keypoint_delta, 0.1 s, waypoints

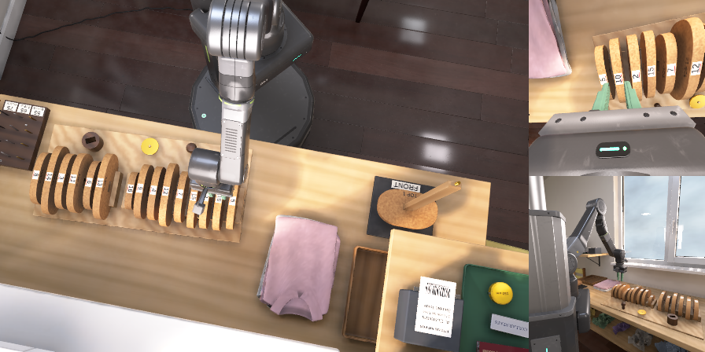R -123 1307 236, 4 99 -12, -98 7 21, 26. Base. Camera 1478, 1 98 21, 100 -1 0

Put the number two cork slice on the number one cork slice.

R471505493493504517492500513 B500500500
